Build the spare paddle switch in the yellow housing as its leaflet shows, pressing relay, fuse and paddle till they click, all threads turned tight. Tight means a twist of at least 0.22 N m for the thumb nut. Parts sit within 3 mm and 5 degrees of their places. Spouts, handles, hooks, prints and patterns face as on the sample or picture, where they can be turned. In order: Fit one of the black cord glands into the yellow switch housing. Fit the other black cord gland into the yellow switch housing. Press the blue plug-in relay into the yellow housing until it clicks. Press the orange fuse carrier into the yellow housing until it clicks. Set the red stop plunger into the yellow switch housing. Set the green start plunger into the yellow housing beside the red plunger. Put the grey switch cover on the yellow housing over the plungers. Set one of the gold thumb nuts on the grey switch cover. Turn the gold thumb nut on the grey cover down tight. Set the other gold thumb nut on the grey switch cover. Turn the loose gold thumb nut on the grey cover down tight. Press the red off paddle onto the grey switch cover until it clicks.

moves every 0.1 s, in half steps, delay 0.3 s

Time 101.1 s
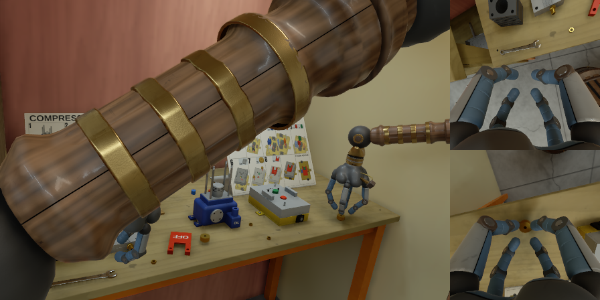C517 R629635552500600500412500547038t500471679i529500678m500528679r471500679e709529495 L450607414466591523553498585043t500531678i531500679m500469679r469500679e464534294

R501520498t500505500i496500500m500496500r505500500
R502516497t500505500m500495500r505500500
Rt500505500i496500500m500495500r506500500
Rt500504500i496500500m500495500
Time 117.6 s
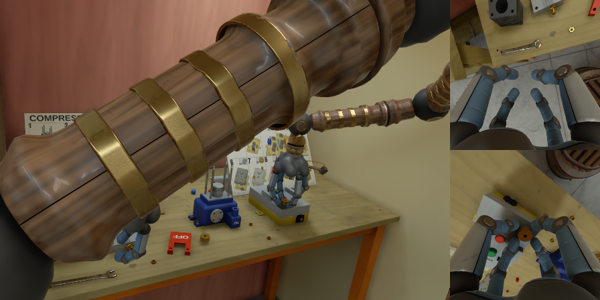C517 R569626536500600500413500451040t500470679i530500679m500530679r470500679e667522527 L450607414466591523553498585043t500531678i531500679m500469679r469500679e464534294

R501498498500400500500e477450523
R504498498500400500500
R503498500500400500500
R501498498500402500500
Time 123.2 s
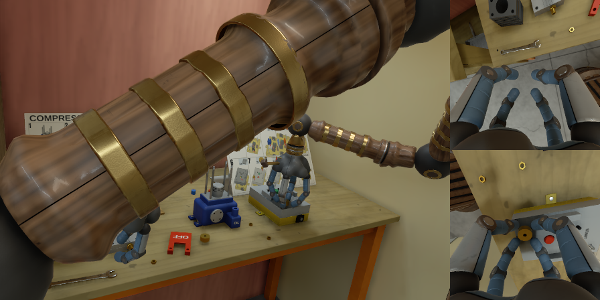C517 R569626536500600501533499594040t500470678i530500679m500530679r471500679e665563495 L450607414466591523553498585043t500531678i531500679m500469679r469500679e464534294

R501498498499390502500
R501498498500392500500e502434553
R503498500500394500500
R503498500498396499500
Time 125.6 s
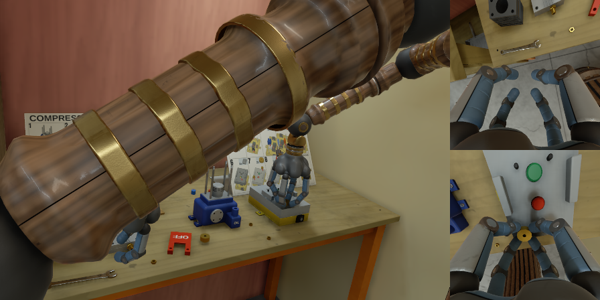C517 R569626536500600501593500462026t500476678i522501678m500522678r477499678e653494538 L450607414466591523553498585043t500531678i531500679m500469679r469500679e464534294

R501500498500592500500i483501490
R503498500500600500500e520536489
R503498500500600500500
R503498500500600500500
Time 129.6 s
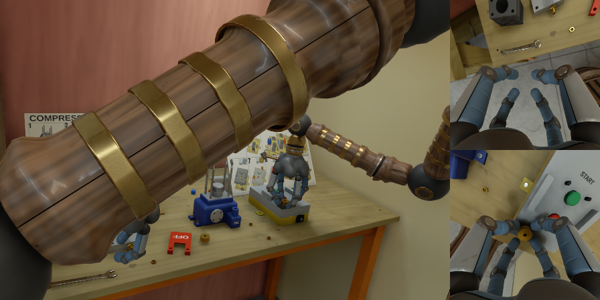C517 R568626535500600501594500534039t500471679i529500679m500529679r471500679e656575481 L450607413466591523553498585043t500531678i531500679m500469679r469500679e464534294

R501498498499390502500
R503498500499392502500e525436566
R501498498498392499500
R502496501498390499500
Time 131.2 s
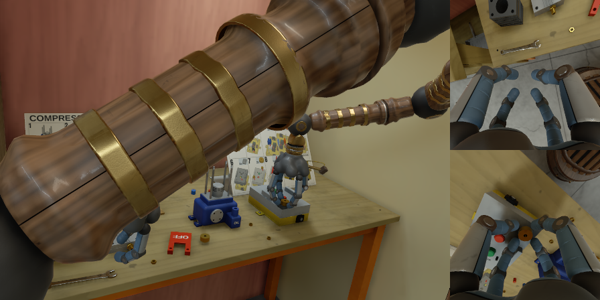C517 R569626536500600500415500448040t500470679i530500679m500530679r470500679e667521527 L450607414466591523553498585043t500531678i531500679m500469679r469500679e464534294

R501498498500400500500
R501498498500400500500
R501498498500402500500
R501498498500402500500e470456518
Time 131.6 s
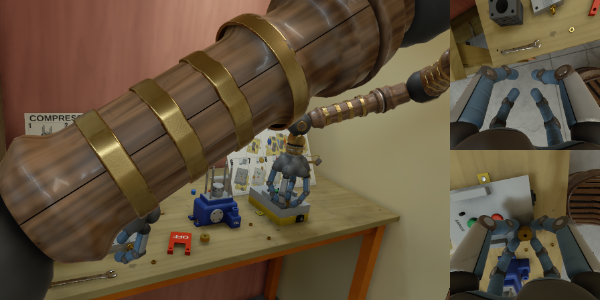C517 R569626536501600500476501403040t500470679i530500679m500530679r470500679e662510533 L450607414466591523553498585043t500531678i531500679m500469679r469500679e464534294

R503498500500400500500t500501500i499500500m500499500r501500500
R501498498500400500500t500507500i493500500m500493500r507500500
R501498498500402500500t500508500i492500500m500492500r508500500
R501500498500414500500t500503499i494500498m500494498r506500498
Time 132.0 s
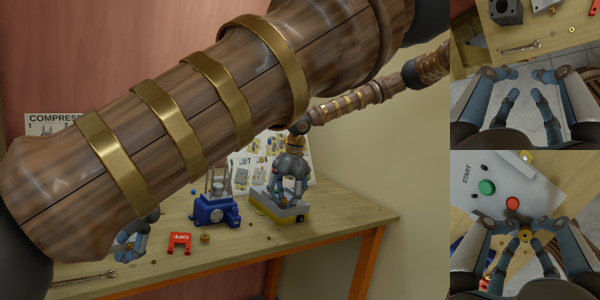C517 R569626536501600501540501409040t500470679i530500679m500530679r470500679e658503536 L450607414466591523553498585043t500531678i531500679m500469679r469500679e464534294

R504500498500432500500t500501500i498500500m500498500r502500500
R503500500500456500500t500502500i498500500e482486505
Rt500505498i494500497m500493497r507500497
Rt500510495i486500493m500486493r515500493
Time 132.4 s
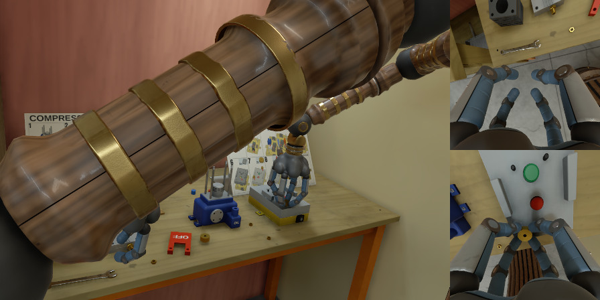C517 R569626536500600501592500460028t500476678i523500678m500523678r476500678e653494538 L450607414466591523553498585043t500531678i531500679m500469679r469500679e464534294

Rt500510494i486500492m500484491r516500491
Rm500485492
R501498498500514500500i487500493r515500492
R501496498500536500500
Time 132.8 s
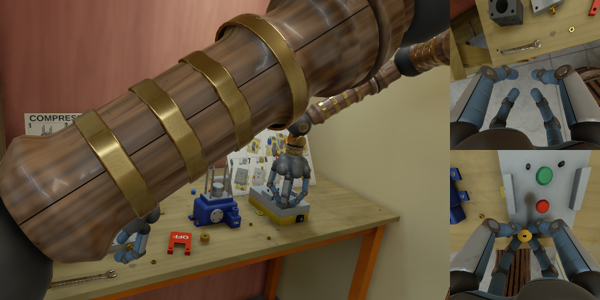C517 R568626536500600501594500467023t500478678i521500677m500522678r478500678e652493539 L450607414466591523553498585043t500531678i531500679m500469679r469500679e464534294

R503496500499562502500t500510495i486500493m499485492r516500492
R501498498499584502500i485501492m499484491r517499491e517528493
R501496498500596500500
R501498498500600500500
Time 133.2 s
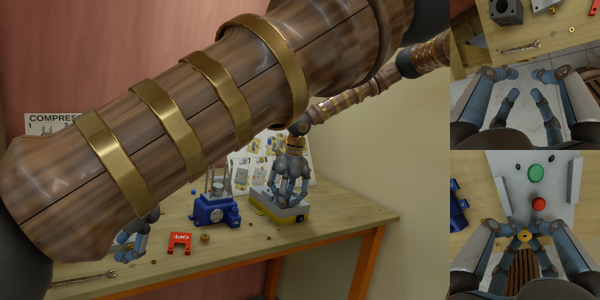C517 R568626536500600501587500450023t500479677i521499677m500522678r478500678e653494538 L450607414466591523553498585043t500531678i531500679m500469679r469500679e464534294

R501498498500600500500
R501496498502600501500
R501498498502600501500e516542484
R503498500500600500500
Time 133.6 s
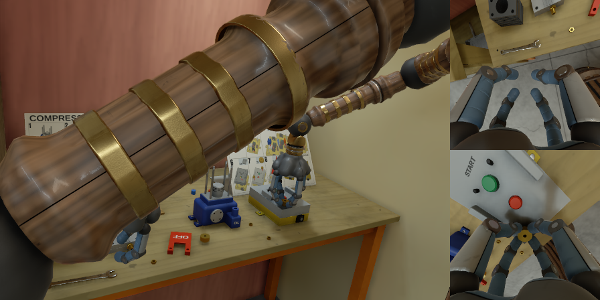C517 R569626536500600500522500403023t500479677i521500677m501522678r478501678e660505535 L450607414466591523553498585043t500531678i531500679m500469679r469500679e464534294

R503498500500600500500t500508496i488503494m496487493r513496493
R501498498500602500500t500506497i490505495m494489495r511494495
R501498498500604500500t500508496i488506494m492487493r512492493
R501498498500604500500t500510495i486508493m491485492r515491492e510550475
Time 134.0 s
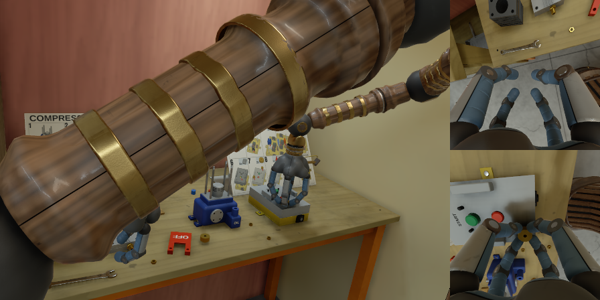C517 R569626536500600500449500414023t500479677i521497677m504522677r479504678e664515531 L450607414466591523553498585043t500531678i531500679m500469679r469500679e464534294

R501498498500604500500t500511494i485509492m490483491r516491491
R500498500502606501500i485510492r516489491
R500498500502608501500i486512492m488484491r517486491
R500498503500608500500i486513492m487484491r517485490e502556465
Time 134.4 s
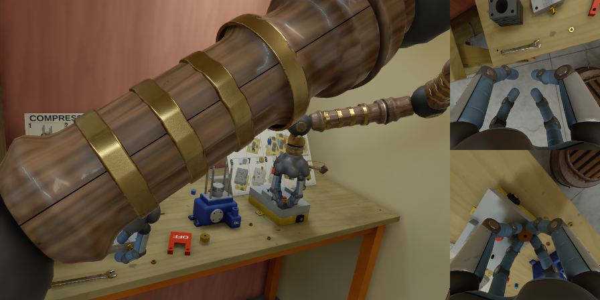C517 R569626536500600500406500465023t500478678i521495677m505522678r479505677e667523526 L450607414466591523553498585043t500531678i531500679m500469679r469500679e464534294

R502498504500606500500
R503498502502606501500t501511494i487515492m486485491r518484490
R503498500500500500500
Ri486505492m491486492
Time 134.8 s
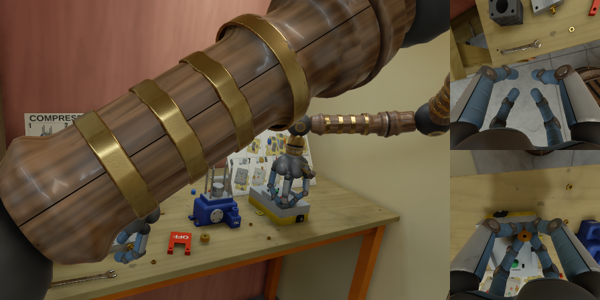C517 R568626535500600499414500551022t500479678i520495677m505521677r478506678e670539516 L450607413466591523553498585043t500531678i531500679m500469679r469500679e464534294

R502500497i486500493m496485492r516495491
Ri489496494m500486492r517501491
Ri489495495m501486493
Ri489494494r517503491
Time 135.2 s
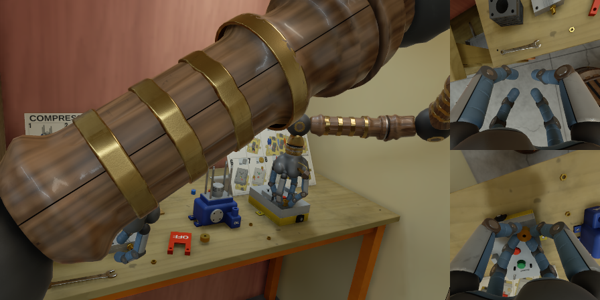C517 R568626535500600499414500551022t500478678i519507676m494520677r478493677e670540516 L450607414466591523553498585043t500531678i531500679m500469679r469500679e464534294

R504500498500514500500t500515491i484493491m502481489r522503487e498502499
R506500499502536501500t500516491i482492490m502479488r523504487
R506500499502550501500i481492489r524504486
R504500498500554500500t500516491i480493489
R504500498500556500500
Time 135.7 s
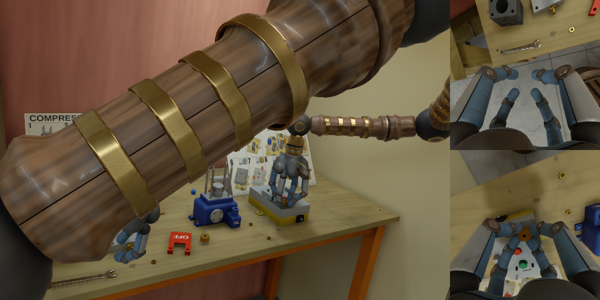C517 R568626535500600500421500562022t500479677i520505677m497521677r478496677e670541514 L450607414466591523553498585043t500531678i531500679m500469679r469500679e464534294

R502500497500556500500i478496487m495479488r522499487e491530479
R502500497501542498500i477498487m492479488
Ri477501486m490479487r521495487
Rm488478487r522492487
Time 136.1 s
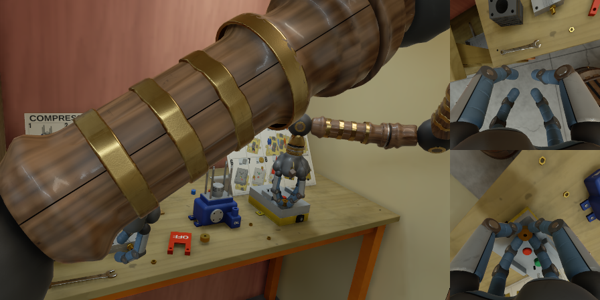C517 R569626536499600500453500588023t500478678i522498678m504521677r480502677e670548509 L450607414466591523553498585043t500531678i531500679m500469679r469500679e464534294

R502500497500502500500i477503487
Ri479504488m490479488r522494487
Rt500508496i490502495m496490495r511496495
Rt500499500i500499500m501500500r501500500
R503498500500504500500i501500500m500501500r499500500
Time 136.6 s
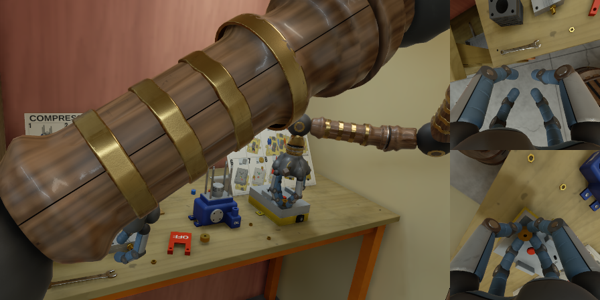C517 R568626535500600500459500591023t500478678i522498677m505521677r479504677e669550508 L450607414466591523553498585043t500531678i531500679m500469679r469500679e464534294

R501498498t500498500i501500500m499501500r499499500
R501498498500488500500t500498499i501500499m499502499r498499499
R503498500500464500500t500497499i503500499m499503499r497499499
R503498500500436500500t500496500i506501500m497506500r494497500
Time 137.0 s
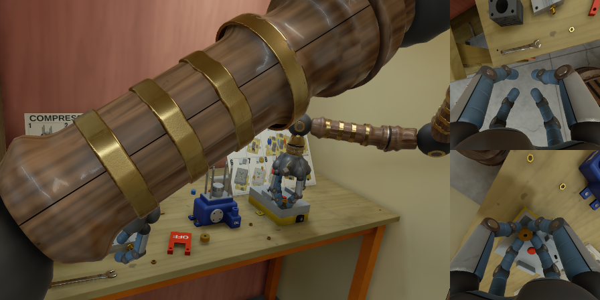C517 R569626535500600500461500592027t500476678i524497678m506523678r477505678e669550508 L450607414466591523553498585043t500531678i531500679m500469679r469500679e464534294

R502498497500408500500t500496501i505502501m496505501r494497501e499442546
R501498498500396500500t500497501m496504501r496497501
R501498498500396500500t500498501m497502501r498498501
R501498498500396500500i501501501e490440542
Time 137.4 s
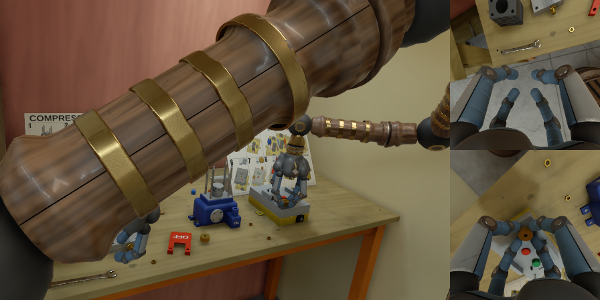C517 R569626535500600500431500572035t500473678i528498677m504527677r473503677e670546511 L450607414466591523553498585043t500531678i531500679m500469679r469500679e464534294

R503498500500396500500m499501501
R503498500498396499500
R501498498498396499500
R501496498499396502500e481444531
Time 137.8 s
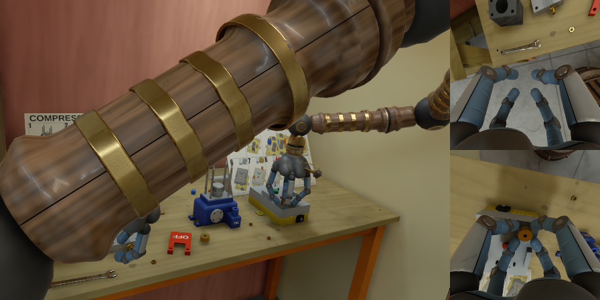C517 R569626536500600501400500491040t500470679i530500679m500530678r470500679e669528523 L450607414466591523553498585043t500531678i531500679m500469679r469500679e464534294

R501498498499398502500
R503498500500400500500
R501498498500402500500
R501498498500402500500e474450523
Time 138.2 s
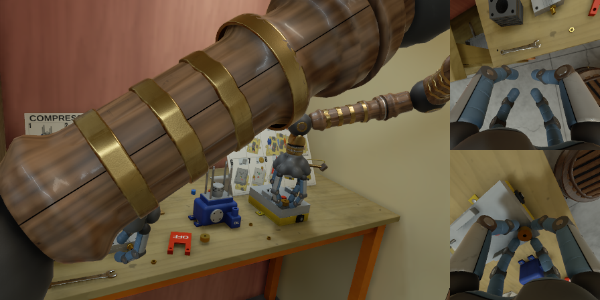C517 R569626536500600500437500423040t500470679i530500679m500530679r470500679e666516529 L450607414466591523553498585043t500531678i531500679m500469679r469500679e464534294

R503498500500400500500
R503498500500400500500t500501500i499500500m500499500r501500500
R501498498500402500500t500506500i493500500m500493500r506500500
R502498497500402500500t500508500i492500500m500492500r508500500
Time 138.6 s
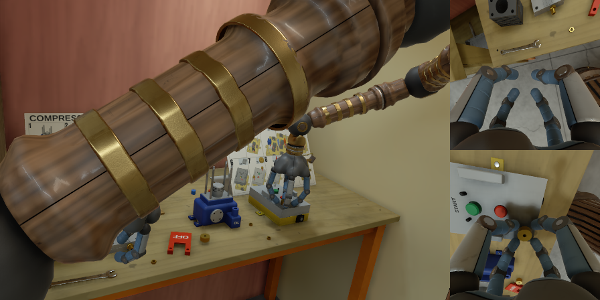C517 R569626536500600500507500400040t500470679i530500679m500530679r470500679e661506534 L450607414466591523553498585043t500531678i531500679m500469679r469500679e464534294

R501500498500410500500t500504498i493500497m500493497r507500497e472466512
R501502498500428500500t500502500i497500500m500497500r503500500
R501500498500454500500i498500499m500498499r502500499
Rt500506498i492500497m500492497r508500497
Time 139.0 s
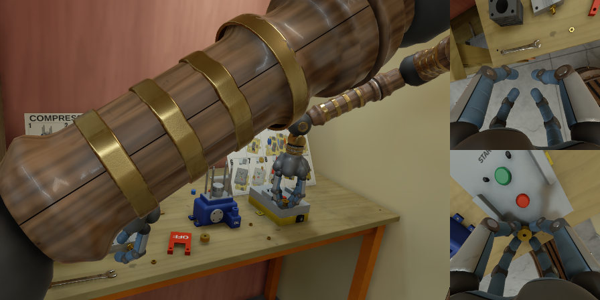C517 R569626536500600500572500430028t500476679i523500678m500523679r476500679e656498537 L450607414466591523553498585043t500531678i531500679m500469679r469500679e464534294

Rt500511495i484500492m500485492r515500492
R503498500500500500500t500509495i487500493m500487493r513501493
Rt500509495r513501493
Rt500510495i486500493m501486493r515501493
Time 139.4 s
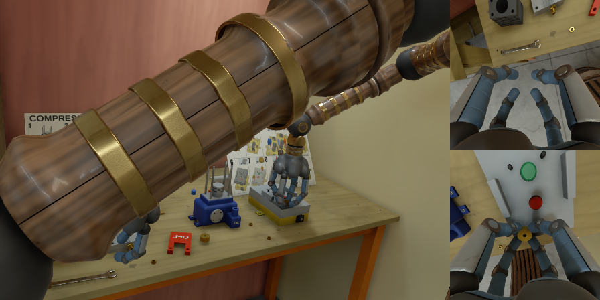C517 R569627536500600500584500446024t500478678i521500678m500521678r478500678e654496538 L450607414466591523553498585043t500531678i531500679m500469679r469500679e464534294

R502498497500512500500t500512494i483499491m501483491r518501490
R502498497500534500500
R503498500500560500500i483500491
R503498500500584500500t500510495i486502492m498487493r514499493e516530491
R504496498500596500500t500507496i489504494m496490494r511496494
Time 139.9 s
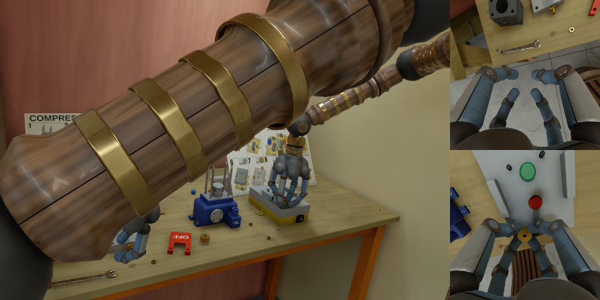C517 R569627536500600500583500444023t500478678i521500678m500521678r478500678e654496538 L450607414466591523553498585043t500531678i531500679m500469679r469500679e464534294

R504496498500600500500t500509496i488508494m492488494r512492494
R501498498500488500500t500511494i487510493m490487493r515487492
Ri488510494m489488494r516484492
Ri490502495r516484491
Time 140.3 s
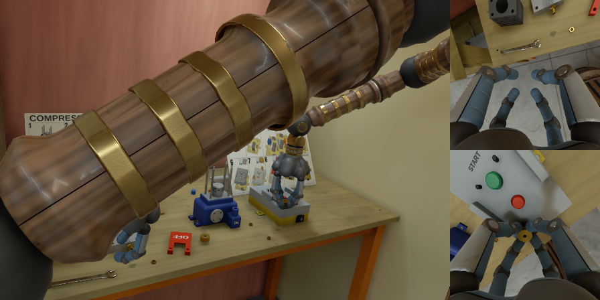C517 R569627536500600500539500408023t500478678i520495677m506520677r479507677e658503536 L450607414466591523553498585043t500531678i531500679m500469679r469500679e464534294

Ri493498496m494489494
hold
R494500498502500501500t500514492i491497495m494487493r524487487
R493498500502520501500t500518489i486497492m494482489r529487483
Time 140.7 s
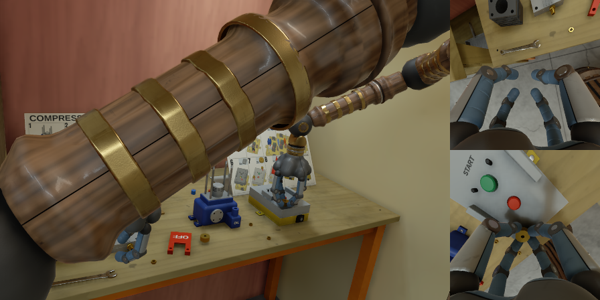C517 R570626536501600500543499410022t500477678i516504675m501519677r475504679e659502536 L450607414466591523553498585043t500531678i531500679m500469679r469500679e464534294

R491498499500542503500t500519489m493482489r528487484e501516496
R490498500500552503500t500518490i486497492r527486484
R492498501502554501500i486499492m489483490r526484484
R493498503502556501500t500518489m486484490r525481484
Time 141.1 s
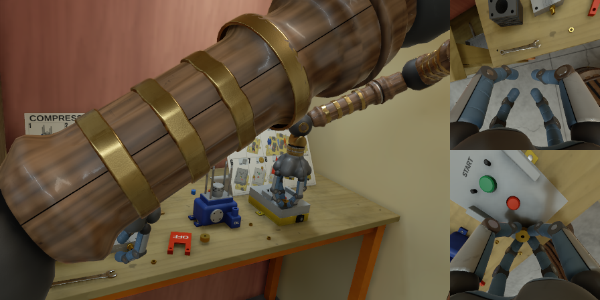C517 R570627535500600500533500406021t500477678i517503676m503518676r477506678e660504535 L450607414466591523553498585043t500531678i531500679m500469679r469500679e464534294

R493498503502554501500t500518490i485503492m484485491r524479485
R493498503500538503500i485505492m481486492
hold
Rt500519489i483509491m489484491r521477486
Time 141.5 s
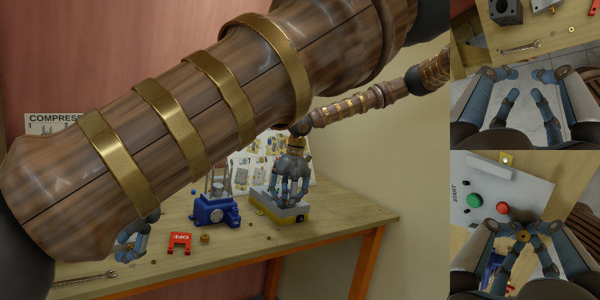C517 R569627535500600500494500400020t500477678i518498676m508517676r480510677e662509533 L450607413466591523553498585043t500531678i531500679m500469679r469500679e464534294

hold
R501500498500500500500i482510490m493484490
hold
hold
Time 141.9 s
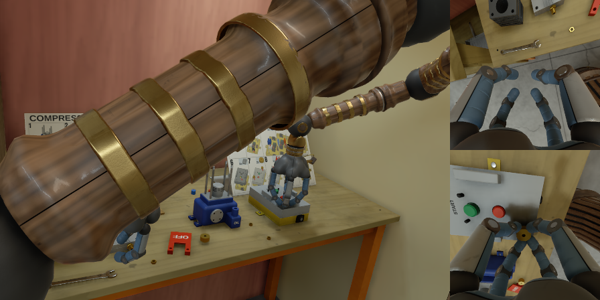C517 R569627535500600500484500401022t500476679i520497677m498519677r482510676e662510533 L450607413466591523553498585043t500531678i531500679m500469679r469500679e464534294

hold
R501498498500500500500t500520488i482510489m494484490
hold
Ri482511489m495484490
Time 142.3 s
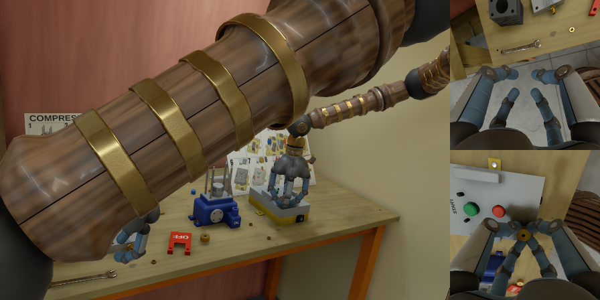C517 R569627535501600500486501401022t500476679i520498677m498518676r482510676e662510533 L450607414466591523553498585043t500531678i531500679m500469679r469500679e464534294

hold
hold
R502498501499506502500t500511495i490504496m498492496r511488495
R499496504500508503500t500501500i500499500m500499500r501500500
R498496506500508503500t500499500i501500500m500501500r499500500
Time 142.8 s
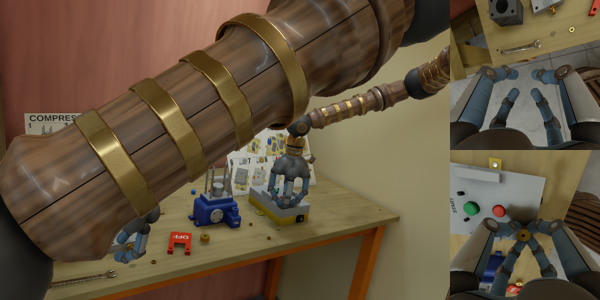C517 R569627535501600501487501401022t500476678i520499677m498518676r482510676e662510533 L450607414466591523553498585043t500531678i531500679m500469679r469500679e464534294

Rt500498499i501500499m499501499r498499499
Rt500498500i501500499m498501499r498498500
Rt500497500i501500499m498501499r497498500
R500500500i502500499m498501499r497498500
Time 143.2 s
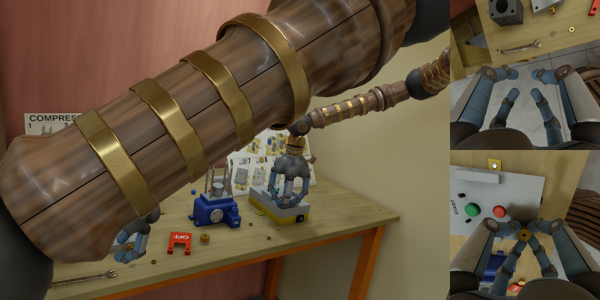C517 R568626535500600500484500401027t500475679i522498678m500521678r480512677e662510533 L450607413466591523553498585043t500531678i531500679m500469679r469500679e464534294

hold
hold
Rm499499499
hold
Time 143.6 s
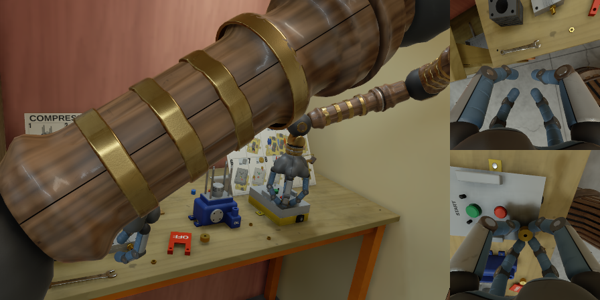C517 R568626536500600500483500401032t500472678i525498677m498524677r477510676e662510532 L450607414466591523553498585043t500531678i531500679m500469679r469500679e464534294

hold
Rr501500500
Rm500498499
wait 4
R501498498
hold
Rm500498500
R501498498
Rm501498500
R501496498i499500500m501498499
R500482497500502500500
R493468493500508500500m500498499
R475464480500522500500
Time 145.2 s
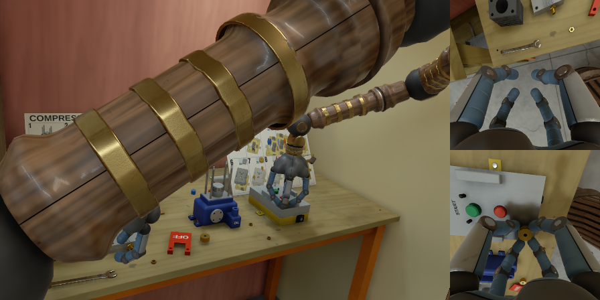C517 R568626535500600500483500401032t500472678i525498677m498523677r477509676e662510532 L450607414466591523553498585043t500531678i531500679m500469679r469500679e464534294

R458470466500536500500i501500501m500503501r497497501
R445482457500548500500t500499500i503501502m501506502r495494502
R437492451500554500500i504501502m501506502r495493502
R434500451500556500500i503501501m501505502r496495501e440544495
